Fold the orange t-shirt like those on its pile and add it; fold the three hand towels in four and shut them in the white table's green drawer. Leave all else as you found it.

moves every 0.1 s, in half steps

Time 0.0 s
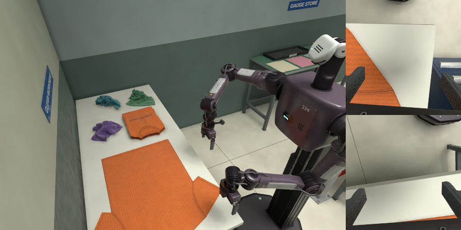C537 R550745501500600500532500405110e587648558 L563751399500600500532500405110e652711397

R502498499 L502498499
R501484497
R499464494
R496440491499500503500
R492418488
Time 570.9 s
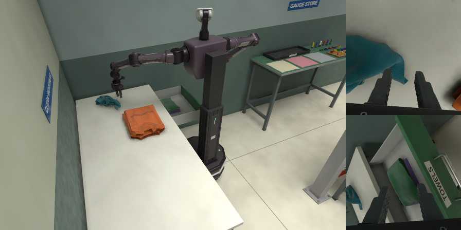C537 R563744735427567512566574489040e671649713 L373754661500600500582500443033e429650623

L477524469500486500500
L490510483
hold
L502496499501500502500
hold
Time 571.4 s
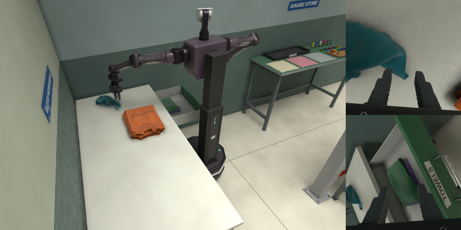C537 R563744735427567512566574489040e671649713 L370756658500600500585500447033e429653625

hold
L501502497500492500500
L499506494500484500500
L496510491500476500500
L494514487500468500503
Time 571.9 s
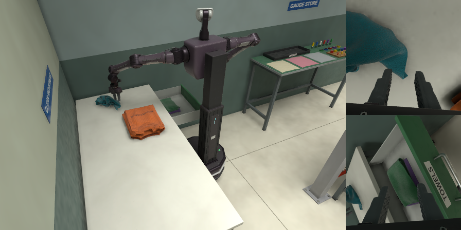C537 R563744735427567512566574489040e671649713 L369758657500600500591500459033e429654626

L493516486500466500500
L494514487498466501500
L493512490499464503500
L495512489501464502500
L495512489500466500500
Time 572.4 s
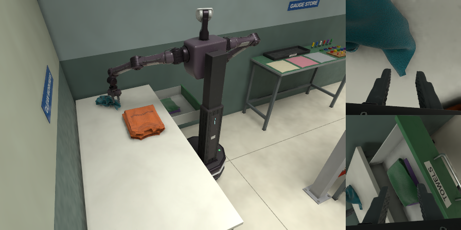C537 R563744735427567512566574489040e671649713 L366763653500600500600500492036e429658629

L496512491500466500500
L497512495501466502500
L498512492501466502500
L498518492500466500500
L498524492500466500500e506528528
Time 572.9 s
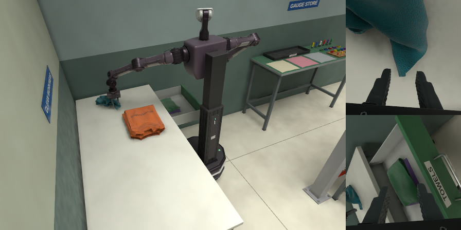C537 R563744735427567512566574489040e671649713 L365768652500600500597500525036e431664633

L499530494500466500500
L497532495500470500500
L501532497501484502500
L502528499499496503500
L503516496
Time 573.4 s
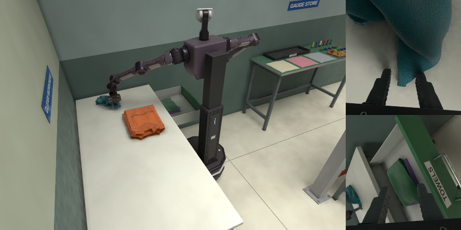C537 R563744735427567512566574489040e671649713 L364777651500600499591501542036e435674641

L504504500500500500500
hold
hold
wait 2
L504496498
hold
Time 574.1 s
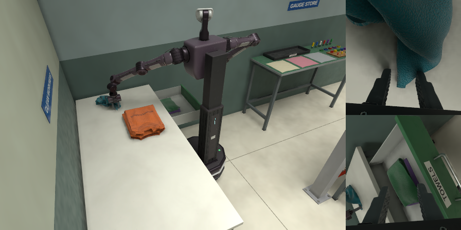C537 R563744735427567512566574489040e671649713 L364777651500600499591500542036e435675642

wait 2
L504498498
L504500498
L504502498
L504504498
L504504500
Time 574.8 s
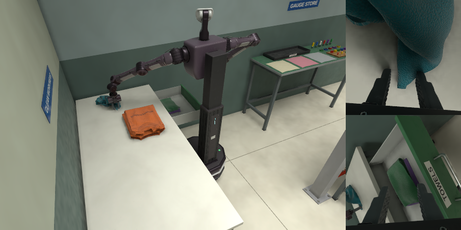C537 R563744735427567512566574489040e671649713 L364778651500600499591500542036e436676642

L506504499
L505504497
L504504498
hold
hold
